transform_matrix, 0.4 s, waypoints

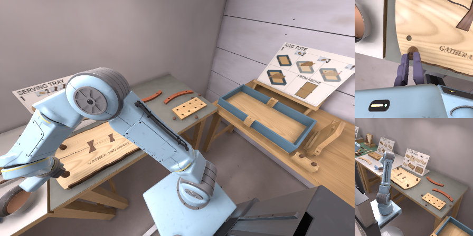R 421 440 101, 31 15 -94, 45 -89 1, 10. Base. Camera 4 140 616, 54 -39 -75, -58 -81 0
matrix: 0.837 0.452 0.309 0.421 0.427 -0.892 0.149 0.440 0.343 0.007 -0.939 0.101; gripper: 0.010
base: 0.000 0.000 0.000

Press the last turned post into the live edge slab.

matrix: 0.831 0.461 0.312 0.421 0.433 -0.887 0.159 0.446 0.350 0.003 -0.937 0.092; gripper: 0.000
